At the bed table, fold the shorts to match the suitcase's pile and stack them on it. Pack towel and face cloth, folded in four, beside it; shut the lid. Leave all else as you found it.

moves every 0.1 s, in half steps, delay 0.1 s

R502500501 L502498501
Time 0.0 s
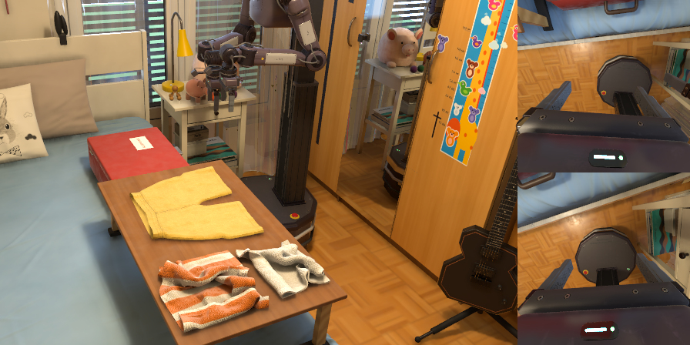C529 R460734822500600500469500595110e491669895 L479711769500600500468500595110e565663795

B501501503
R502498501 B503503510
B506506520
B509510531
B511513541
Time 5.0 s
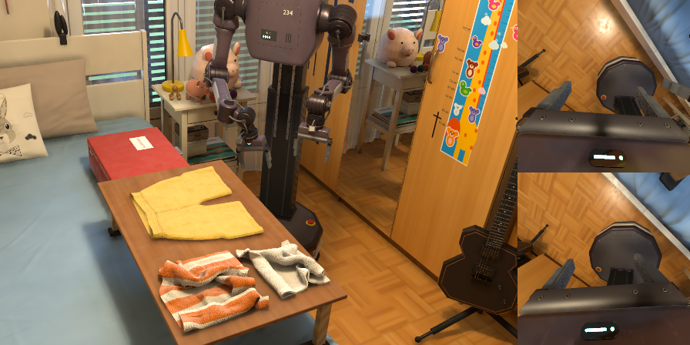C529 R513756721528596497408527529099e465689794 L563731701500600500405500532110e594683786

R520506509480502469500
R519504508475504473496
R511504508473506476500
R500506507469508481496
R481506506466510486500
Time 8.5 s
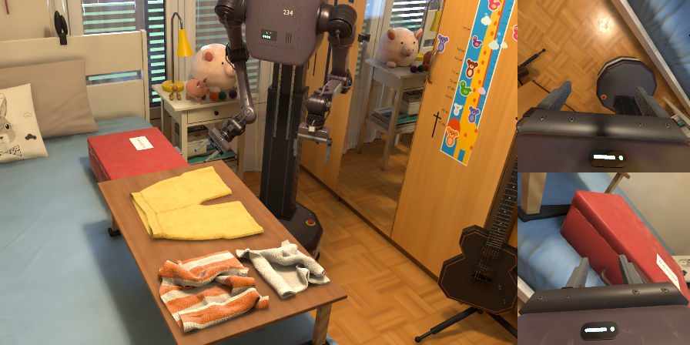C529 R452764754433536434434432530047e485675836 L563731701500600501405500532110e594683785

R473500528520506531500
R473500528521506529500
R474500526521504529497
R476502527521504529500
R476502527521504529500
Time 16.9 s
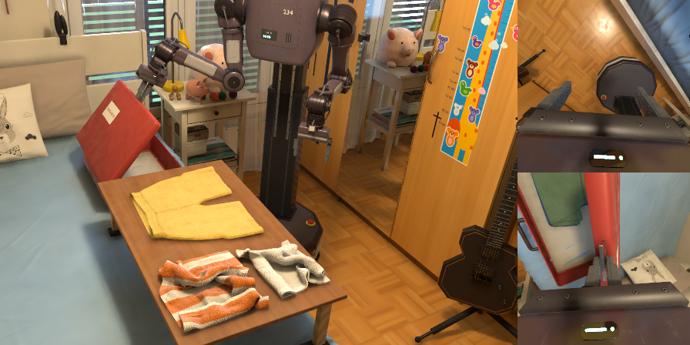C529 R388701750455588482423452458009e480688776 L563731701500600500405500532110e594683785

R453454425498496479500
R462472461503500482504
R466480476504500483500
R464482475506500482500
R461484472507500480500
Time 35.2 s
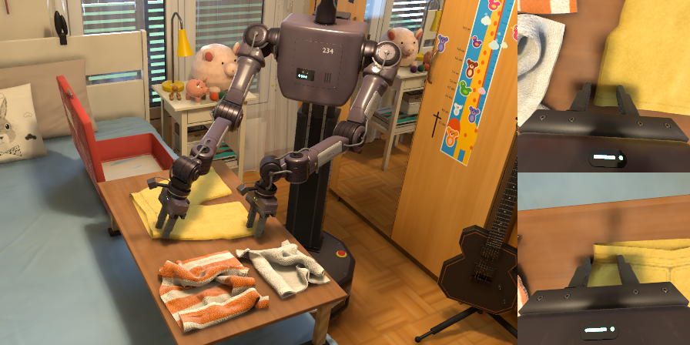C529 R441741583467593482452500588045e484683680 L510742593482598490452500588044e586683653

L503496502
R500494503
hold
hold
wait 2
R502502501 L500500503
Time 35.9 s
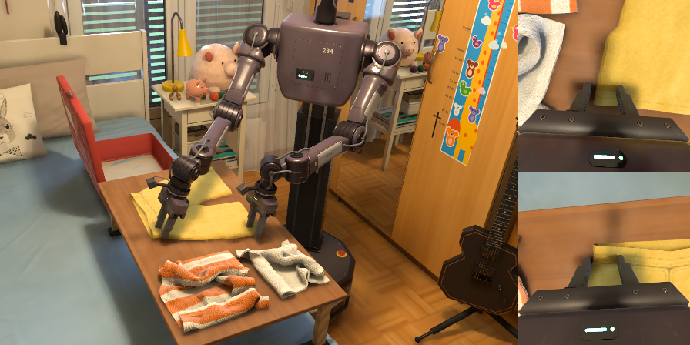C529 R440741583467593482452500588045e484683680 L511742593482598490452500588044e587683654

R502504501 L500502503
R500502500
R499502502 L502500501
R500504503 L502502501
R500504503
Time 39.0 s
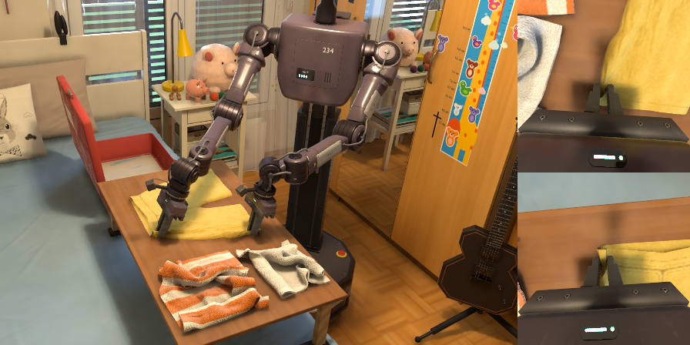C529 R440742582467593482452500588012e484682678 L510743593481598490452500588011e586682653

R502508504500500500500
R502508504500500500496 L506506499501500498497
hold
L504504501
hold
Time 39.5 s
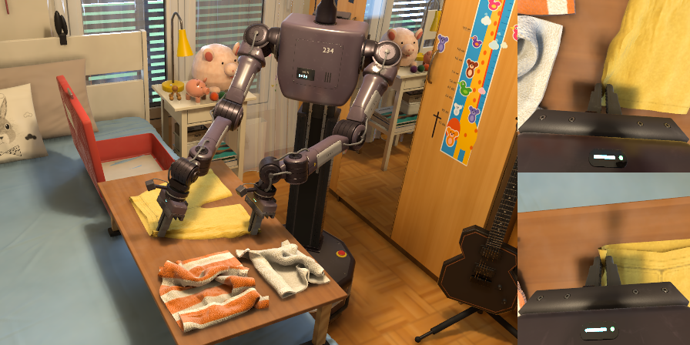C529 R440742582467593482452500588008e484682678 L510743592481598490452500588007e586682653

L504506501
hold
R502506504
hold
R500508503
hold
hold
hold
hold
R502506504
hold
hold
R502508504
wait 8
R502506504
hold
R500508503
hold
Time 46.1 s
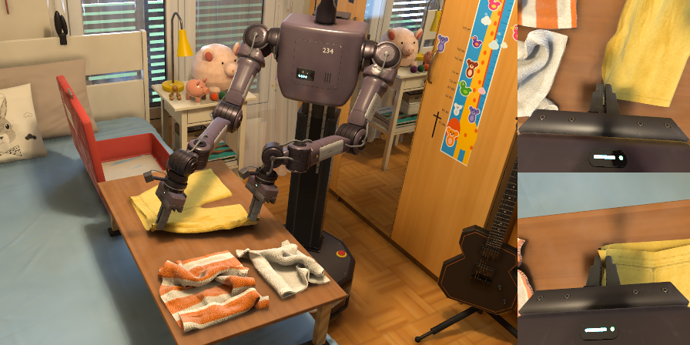C529 R439737585469593478452505588006e484685682 L508731596475595481452505587003e589687658

R496474517494500498500 L490454525488502506500
R494474518494500498500 L489458529490502507500
R492474521494500498500 L487458532490502507500
R491474523494500498500 L483458537490502507500
R490476525494500498500 L483464537490500507500
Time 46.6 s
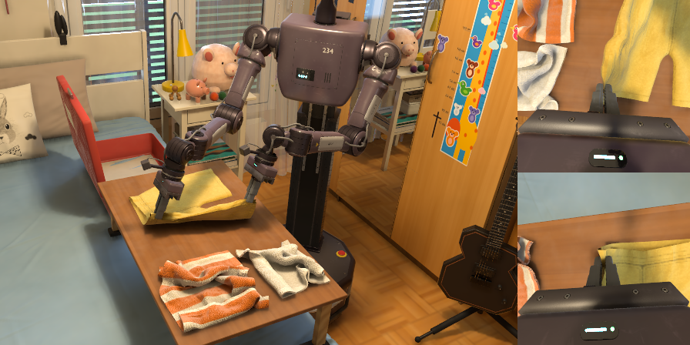C529 R436730590472592472452511587006e484690689 L504718605468590471452511587003e591692664

R489478526493500500500 L483468537489500509500
R490482527494500501500 L483474537490502507500
R489482529494500501500 L483478537492502504500
R486484530493500500500 L483480537492502504500
R487488532494502498500 L482482539492502504500
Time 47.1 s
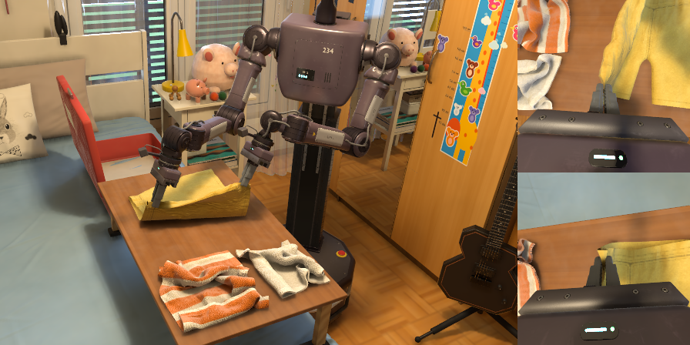C529 R433725596472590467452516586006e485694694 L499712614463586464452516587003e593694666

R487488532493502500500 L482486539492502504500
R486490530494500501500 L485488536492500504500
R493494520497500500500 L494494523
R499496509
L502500501
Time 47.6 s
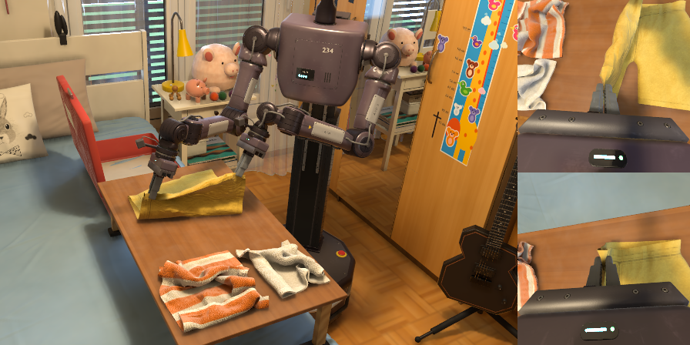C529 R430723603472589463453521586006e488697700 L496709622461582459452520586003e596694664

hold
hold
hold
R504498501
hold
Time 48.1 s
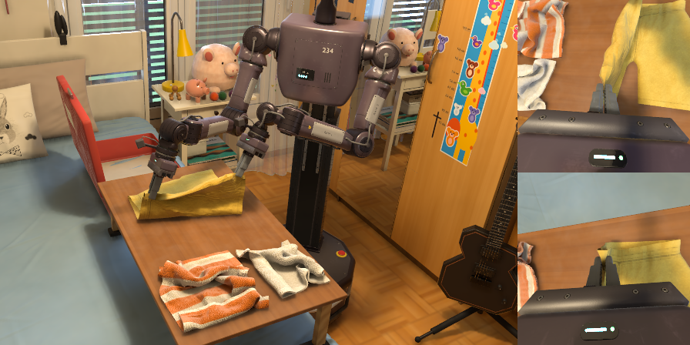C529 R430723603472589463453521586006e488697700 L495710622461583460452519586003e596694664

hold
hold
hold
hold
hold
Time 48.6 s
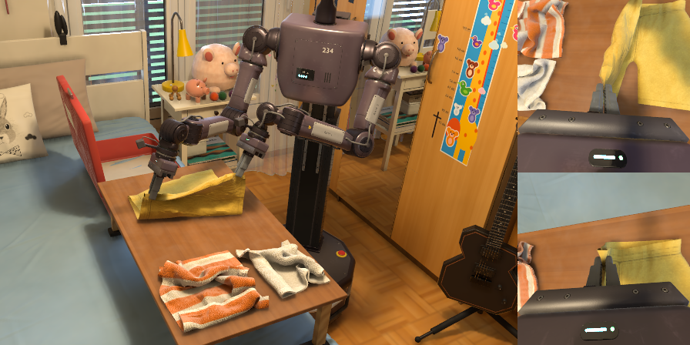C529 R430723603472589463453521586006e488697700 L495710622461583460452519586003e596694664

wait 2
R503496500
R504496498 B499499500
R505498496 B498498500
R506498495 B497497500
R507496493 B496496500
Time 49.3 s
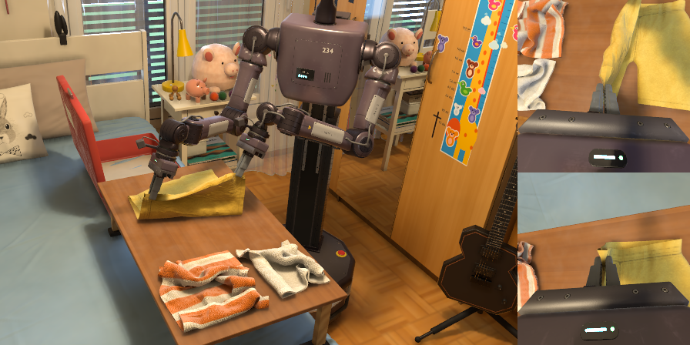C529 R430723603472589464453520586006e488697700 L495710622461583460452519586003e596694664

R510496490 B494495500
R509498487 B493494500
R512498484 B493493500
R513498482 B492492500
R515498479 B491491500
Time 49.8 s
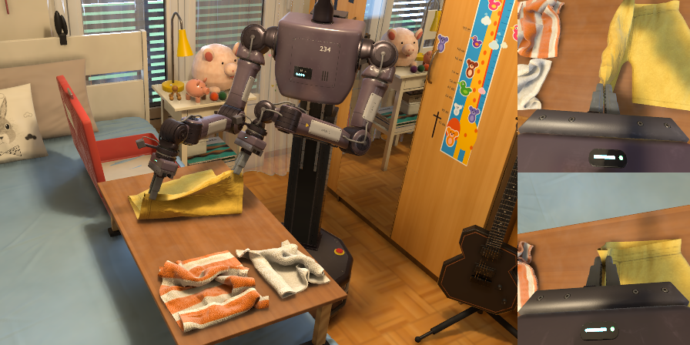C529 R430723603472589464453520586006e485696702 L493709626461582460452519586003e594694668

R515498479 B490490500
R516496477 B489490500
R516496477 B489489500
R517496476 B489489500
R517496473 B489489500
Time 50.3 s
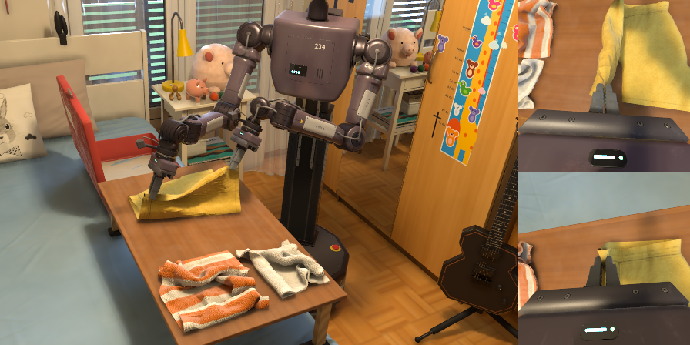C529 R430723603472589464453520586006e481694704 L489709633461582460452519586003e590694675

R518498474 B488489500
R518496474 B488489500
R517498476 B488489500
R517496476 B489489500
R517498476 B489489500
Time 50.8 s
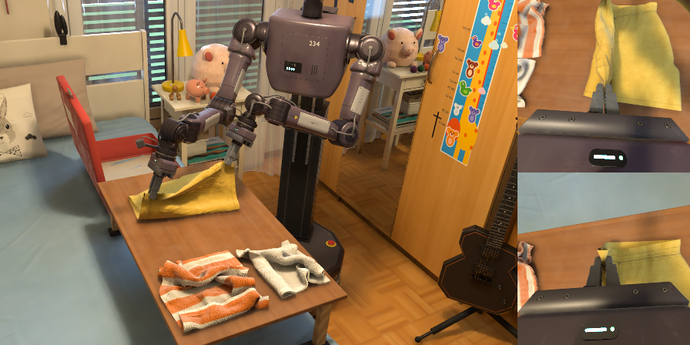C529 R430723603472589464453520586006e477690707 L485709640461582460452519586003e586694683

R516498477 B490490500
R514498480 B490491500
R514496480 B491491500
R514496483 B492492500
R510496485 B493493500
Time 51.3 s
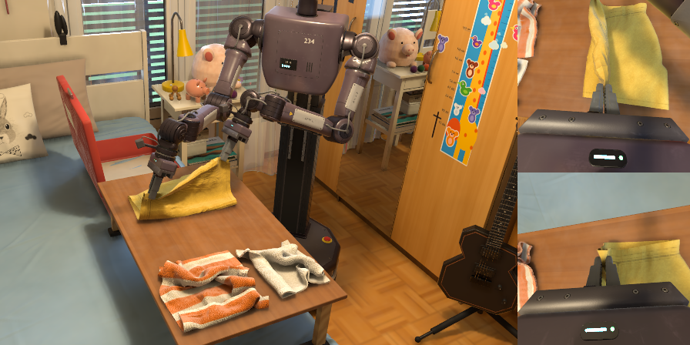C529 R430723603472589464453520586006e473687709 L481710647461583460452519586003e582694689

R509498487 B493494500
R511498488 B494495500
R509496491 B496496500
R506498495 B497497500
hold
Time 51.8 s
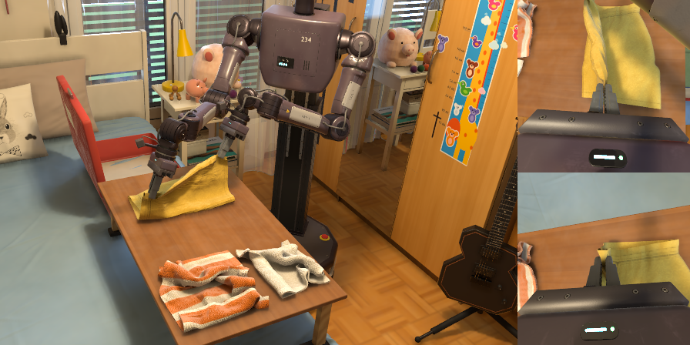C529 R429723604472589464453520586006e472685710 L479709651461582459452519586003e580694693

R503498500 B499499500
hold
hold
hold
hold
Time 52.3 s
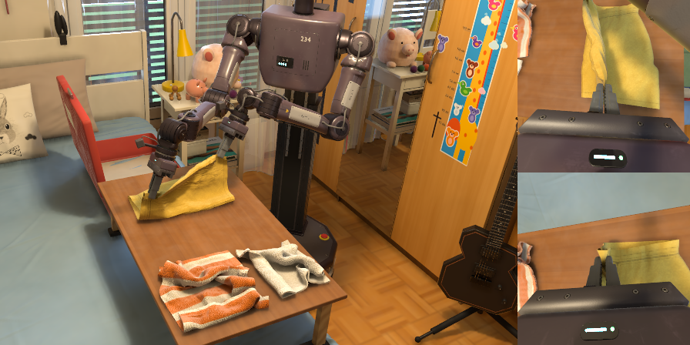C529 R429723604472589464453521586006e471684710 L479710652461583460452519586003e579694694

hold
Le494490484
Le491482474
L503498500e492480473
Le492480473
R497498510498500499500 L497502510502500501500e493484478
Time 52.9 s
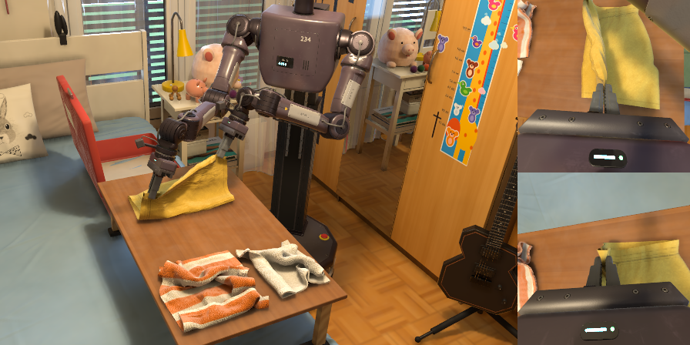C529 R429723604472589464453520586006e471684710 L479710652460582459452519586003e579691690

R486498530492500497500 L487512532508500506500e493494495
R475498546489500495500 L477520550513500506500e495504507
R470500552487500494500 L476522554514500508500e497506510
R474502548487500494500 L477524550513502509500
R477504543487500494500 L480526545513502509500
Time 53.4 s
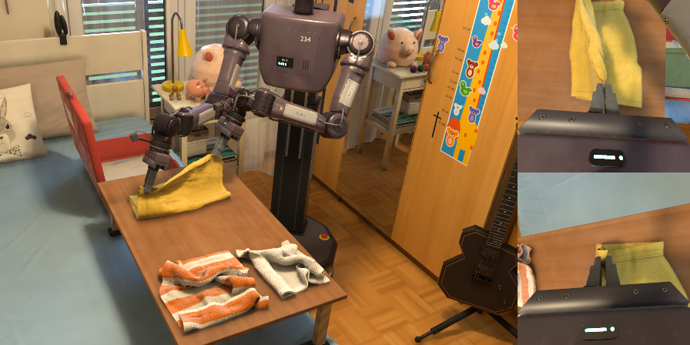C529 R423724613476587456454530584006e474691718 L473714662456584467452509587003e577690689

R481506538487500494500 L481528541516500509500
R480510535489500495500 L482530539517500504500
R481512533489500495500 L483530537518502503500
R481516533487502494500 L485532536518502503500
R484518530487502494500 L488534531519500501500
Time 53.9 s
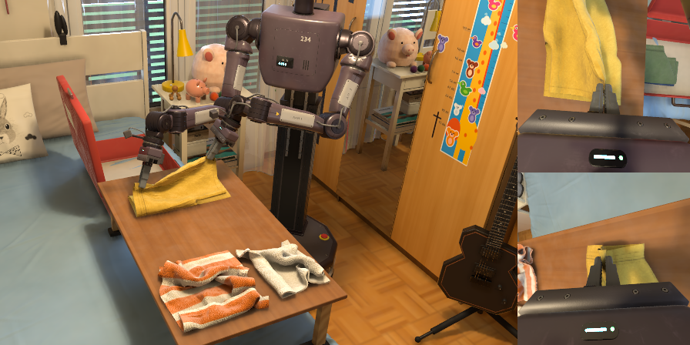C529 R417727624482582445457543579006e484696724 L467724673452586482453492588003e576692694

R488520524489500495500 L489532529519500501500
R491516520491500496500 L492530526514500500500
R493514517 L494528518507500500500
R492512514 L496526517
R492512514 L498524513
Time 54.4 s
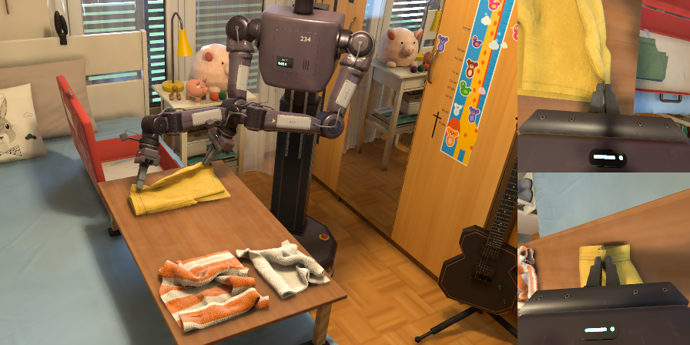C529 R414732629485579440458550576006e489697724 L465732679452587491452483586003e575693696

R494510513 L499522512
R497510508 L500522510
R499508504 L500518507
hold
L503500502
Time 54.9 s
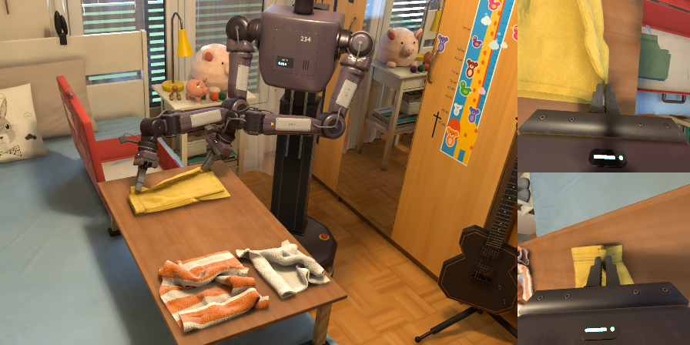C529 R413735631485579441458549576006e489697724 L464738681452587491452483586003e576693696

hold
hold
R500498503497500500509 L500498503500500500512
R499498504497500500524 L501498506500500500527
R498494506500500500500 L500498507
R498492506500500500539 L499498509500500500540
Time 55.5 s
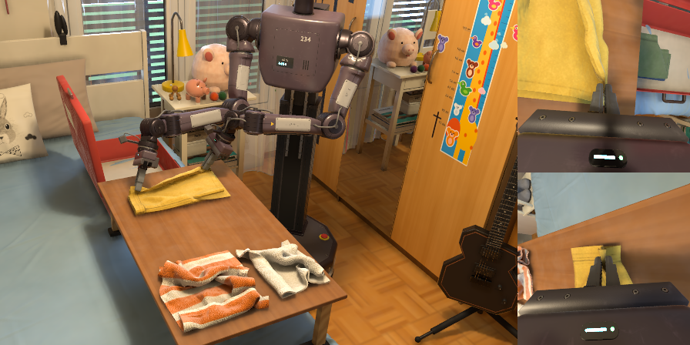C529 R412735632485578440458550576013e489697724 L464738682452587491453483586003e576693696

R499490509 L497494508500500500540
R499488509500500500516 L500490507500500500531
R497484510 L501486506
R499482509 L499484504
R501488506 L500488503
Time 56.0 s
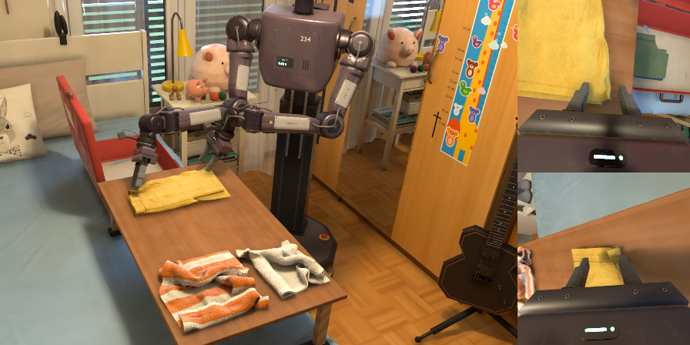C529 R411732634485578440458550576050e490697724 L463736683452587491452483586051e575693697

hold
R502498501
hold
R502496501 L502496501
R503488502e496492499 L502488501e499488494
R502472501e496476499 L500474503e500472493
R502458501e496462499 L503458502e500460497
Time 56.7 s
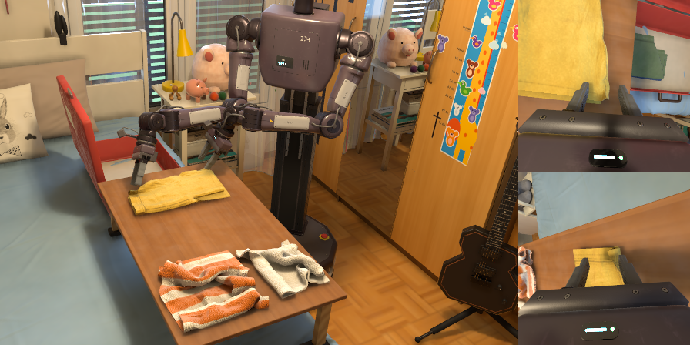C529 R411730634485578440458550576050e490695724 L463733683452587491452483586051e575691696

R503448502e497456498 L503448502e497456500
R503448502e497456498 L502448501e497456500
R502452501e495458497 L502452501e497458500
R502458501e494460498 L502460501e498460499
R502458501e496460499 L502462501e500460497
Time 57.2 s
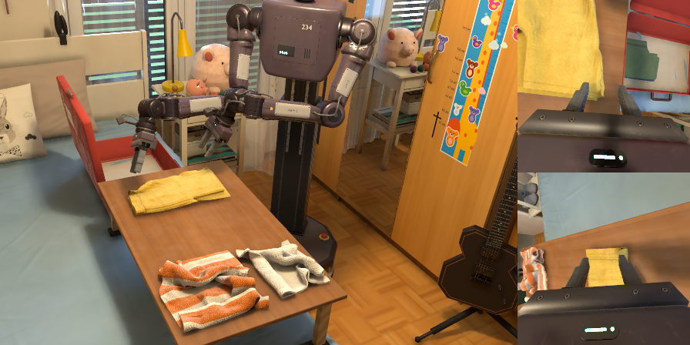C529 R411718634485578440458550576050e490685724 L463721683452587491453483586051e574682697

R502464501e496460499 L502466501e502458497
R502478501e496468499 L503478502e503466495
hold
L503500500
hold
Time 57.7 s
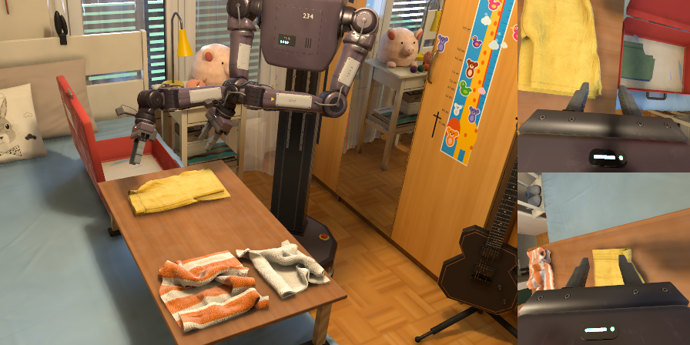C529 R411712634485578440458550576050e489677724 L463715684452587491453483586051e575673696

hold
R505496503500498503500 L503496500499502502500
R511496513503488507500 L505496489494512498500
R518498520505478511500 L507496476489522495500
R520500524505472513500 L508496471487526494500
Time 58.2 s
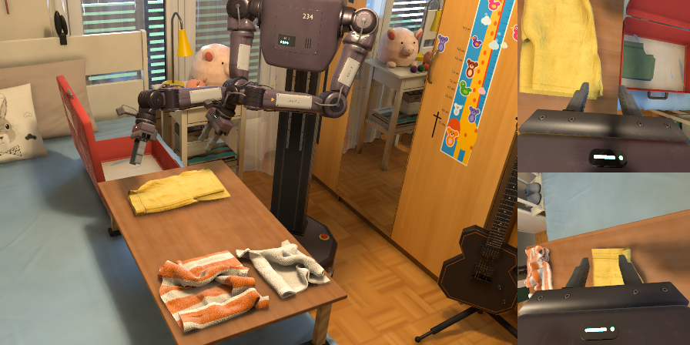C529 R412712635485579440454548575050e490677725 L463715682452587491456485588051e575673695

R521500525507472515500 L509498470487526494500
R520498524505472513500 L509498470486528495500
R521498525505472513503 L509498470485528494503
R520498524507472515500 L509496470486526492500
R520500524507472515500 L509496470487526494500
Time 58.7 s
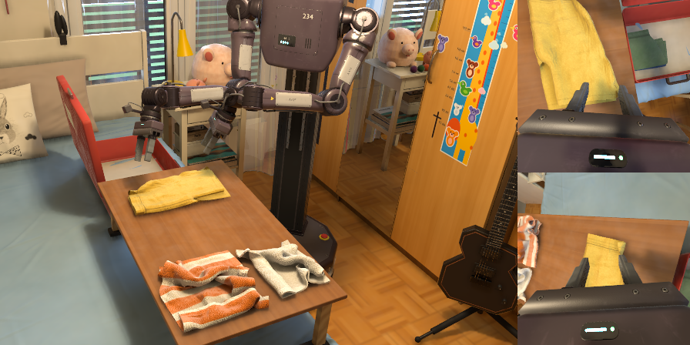C529 R417712641490580441431537562050e493679728 L465715674455589491479499598051e573668688

R520498524505472513500 L508498471487526494500
R521500525505472513500e495502507 L509498470486526492504
R520498524505472513500e493502507 L509496470485528494500
R519498525507472515500 L509496470486528495500
R520498524507472515500 L509496470487526494500
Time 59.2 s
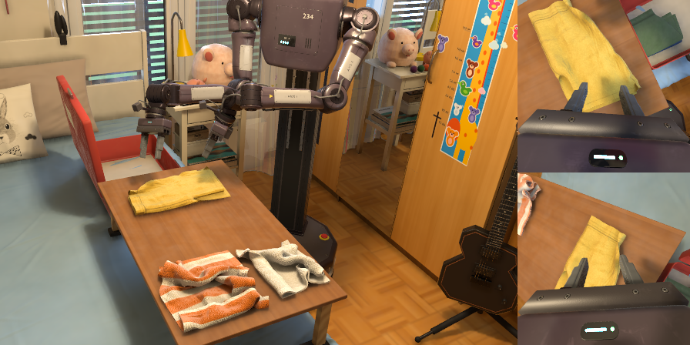C529 R422712648495583444412523542053e494679730 L466714665458590491505513599055e571661681

R520498524505472513503e494502501 L509498470486526492500
R521500525506472512500e490502500 L508496471486526492500
R519500525506472512500e490500500 L509496470487526494503
R519498525505472513500e497498498 L509496470486526495500
R517498524505474513500e496500495 L511498471486524495500
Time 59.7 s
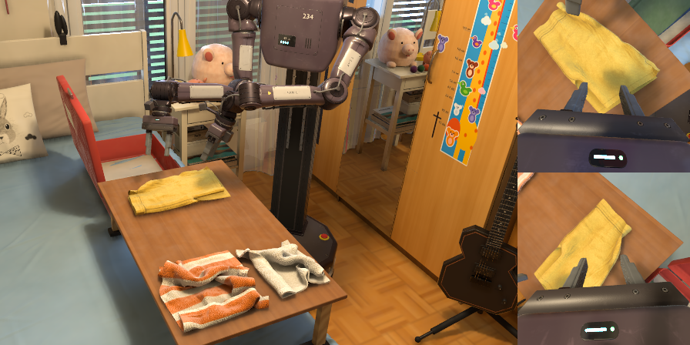C529 R427713654498586448402509518056e494680731 L468714656462592490531523592055e570655676

R512498514504484508500e481502499 L507498483492516497500
Re464504509
Re456506518
Re450506526
Re444506534
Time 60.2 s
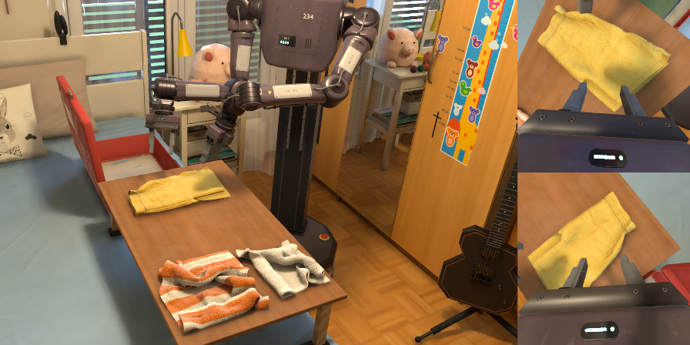C529 R429713657499587451400502506056e489680733 L469714652462592489543528586058e570652674

R503496502e441506542
Re439502545
Re438498547
Re435494547
Re433488546
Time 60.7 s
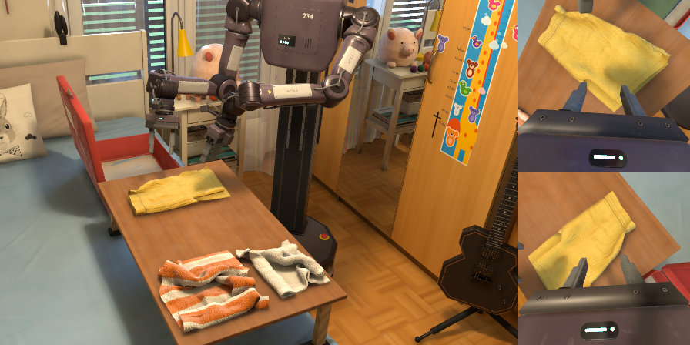C529 R429713657499587451400502506056e470681748 L469714652462592488542528586058e570652674

Re432482545
Re431474542
Re433470539
Re433464536
Re432458530
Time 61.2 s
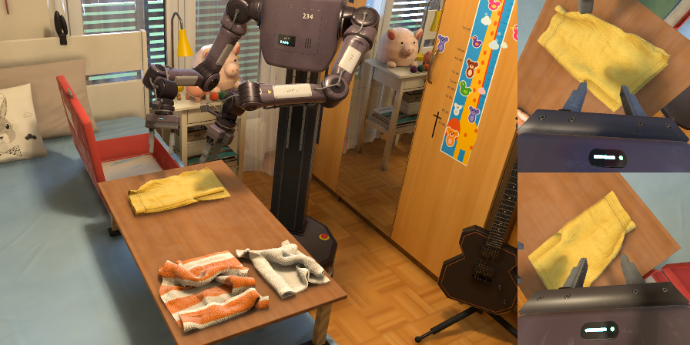C529 R429713657499587451400502506056e456676758 L469714652462592488542528586058e570652674

Re434454524
Re437450519
R509498509500492503500e452458515 L505496493497506498500
R514498518503480510500e472474512 L507496480491518496500
R518498523505472513500 L508496471486526495500
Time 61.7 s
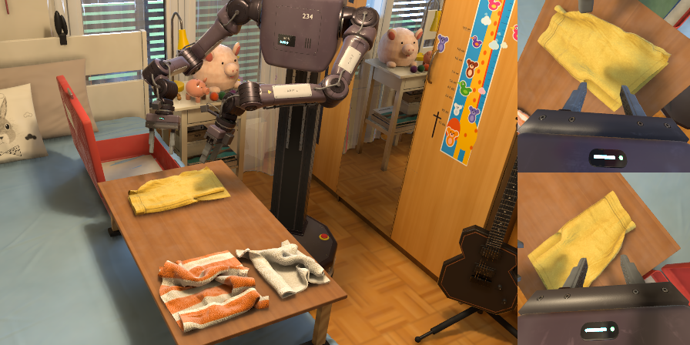C529 R429713658499587451400501504056e439664765 L469714651463592488544529585058e570652673

R519498525507472515503 L510496468486528492500
R520498527507472515500 L510496468486526492500
R519500525505472513500 L508496471486526495503
R519500525505472513500 L508498471486526495500
R519500525507472515500 L509496470486526492500
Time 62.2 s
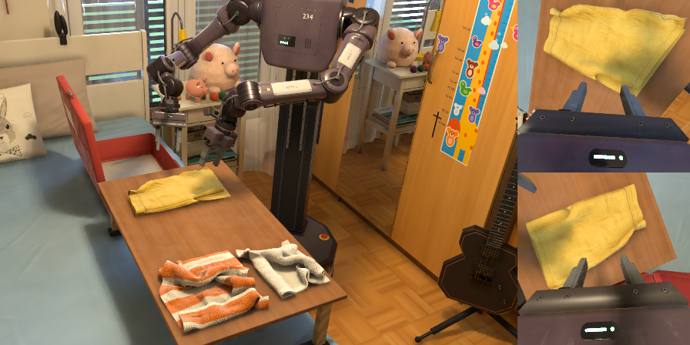C529 R434713664500590456403489478056e436660769 L470714643465593485565535567058e569646670

R519498525507472515500 L509496470486528492500
R519498525505472513500 L508496469486528495500
R513500519503478510500 L506496477491518496500
R507498510 L506498492495508497500
hold
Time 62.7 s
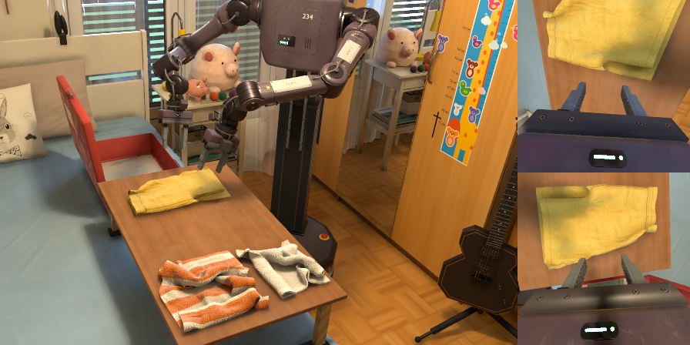C529 R438713670499592460414479454059e433656772 L472713634467593482581538545061e567641667

R502498501
hold
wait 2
L505498503
hold
hold
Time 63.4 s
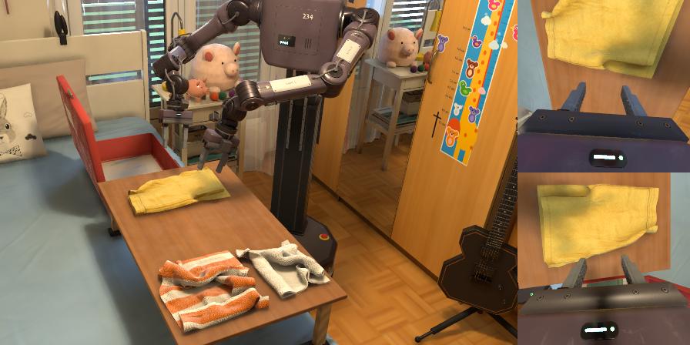C529 R438713670499592461414479453059e433656772 L472713634467593482582538544061e567641667

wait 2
R503498500 L504498501 B500500499
R504498498 L506498499499498502500 B500501497
R504498498502498501500 L507498500 B501502496
R507498497 L509498501500498500500 B501502495
R508498496499498502500 L511498498 B501502494
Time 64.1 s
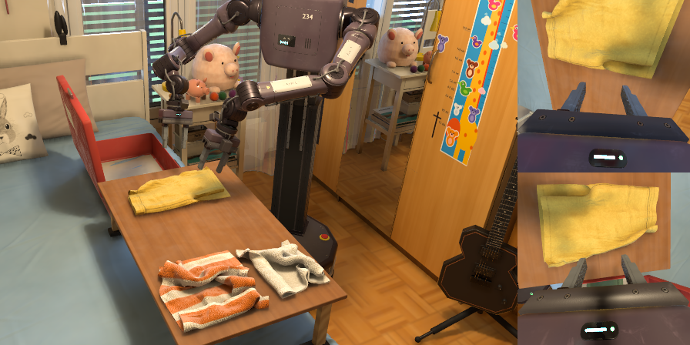C529 R438713670499592461414479453059e434656771 L472713634467592482581538544061e568641667

R506498495499496502500 L510498497500496500500 B501503493
R506498495500496500500 L511496498 B502503492
R507498493500496500500 L514498498502496501500 B502504491
R509498491500496500500 L515500496502496501500 B502504490
R510498490500496500500 L515498496500496500500 B502504489
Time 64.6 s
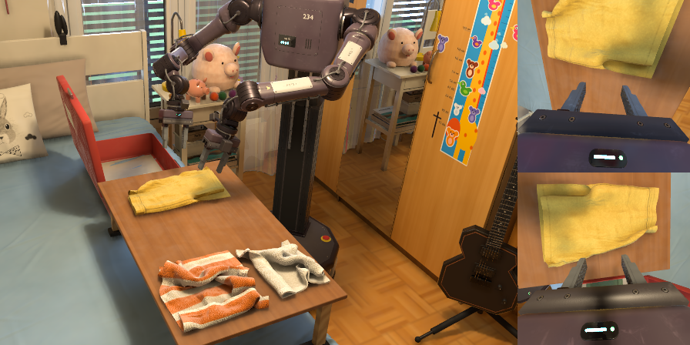C529 R438713670499592461414479453059e435657771 L472713634467593482581538545061e569642664

R511496488500496500500 L516498494500494500500 B502505488
R509498487500494500500 L516498494500494500500 B502505486
R512498486500494500500 L519498494500494500500 B502506485
R512498486500494500500 L521498495500494500500 B503506485
R512498486500494500500 L522498493499494502500 B503506484
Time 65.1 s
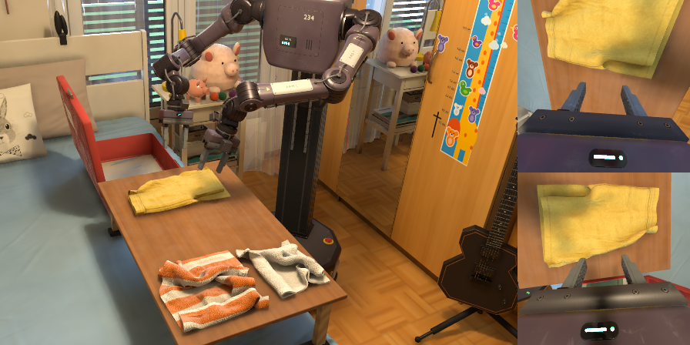C529 R438713670499592461414479453059e439659771 L472713634467593482581538545061e570643659

R513498485500492500500 L523498492499494502500 B503506483
R513498482499492502500 L522498493500492500500 B503507482
R513498482499492502500 L523498492500492500500 B503508481
R514498483500492500500 L523498492500492500500 B503508480
R516496482500492500500 L526498491500492500500 B504508480
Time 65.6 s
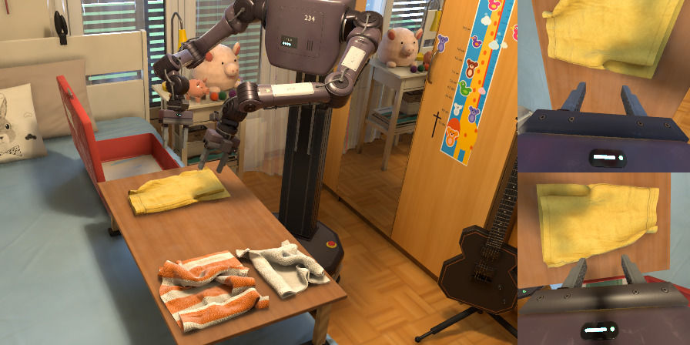C529 R438713670499592461415479452059e443660771 L472713634466592482581538545061e571644655

R517498480500492500500 L526498491500492500500 B504508479
R515498479500492500500 L528500488500492500500 B504508479
R515498479500492500500 L527498490500490500500 B504508478
R517498480500492500500 L527498490500490500500 B504508478
R518498478500490500500 L527498490500492500500 B504509477
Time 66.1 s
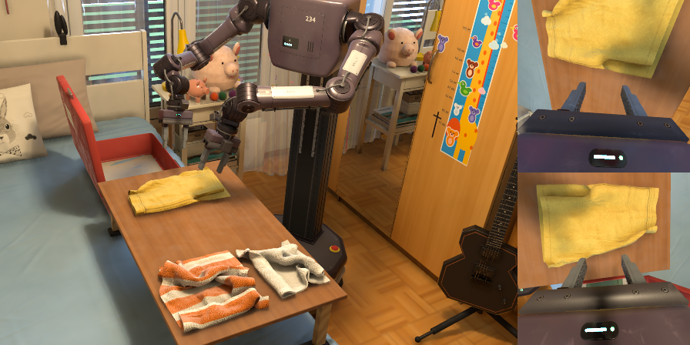C529 R438713670499592461414479453059e447661770 L472713634466592482581538545061e571646648

R516496477500490500500 L530498489500492500500 B504509476
R519498477500490500500 L530498489500490500500 B504509476
R519498477499490502500 L530498489500490500500 B504509476
R518498478500490500500 L528498488500490500500 B505510476
R516498477498490499500 L531500488500490500500 B505510475
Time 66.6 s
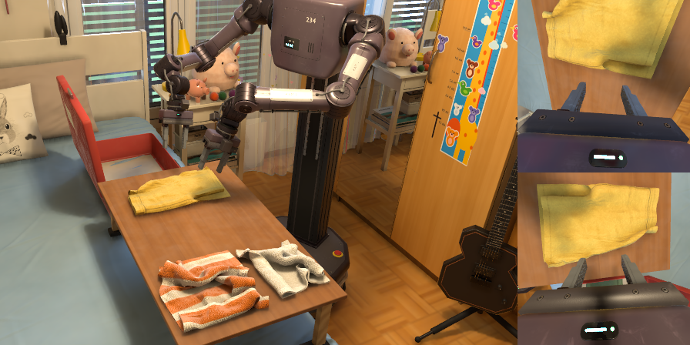C529 R438713670499592461415479452059e452662769 L472713634466592482581538545061e571647641

R517498476500490500500 L530500489500490500500 B504510475
R519498477500490500500 L531498488500490500500 B504509476
R519496477499490502500 L530496489500490500500 B505509476
R518498478500490500500 L530498489500490500500 B505509475
R516498474500492500500 L528500488500490500500 B504510475
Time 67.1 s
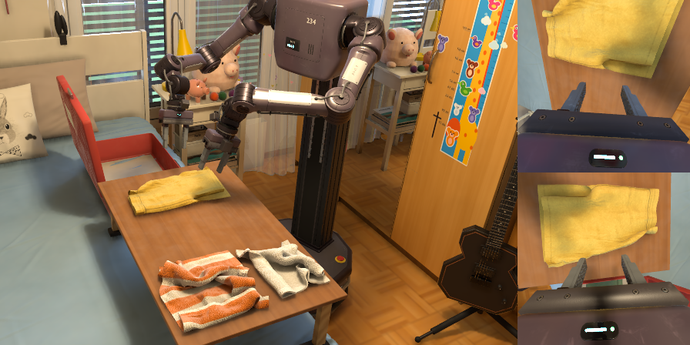C529 R438713670499592461415479452059e457663767 L472713634466592482581538545061e570649633

R517498476500492500500 L529500486500490500500 B504510475
R519498477500490500500 L531498488500490500500 B504509476
R519498477500490500500 L531498488500490500500e516496492 B505509476
R516498477500490500500 L527498490500490500500 B504509477
R516498477499490502500 L527498490500490500500 B504509477
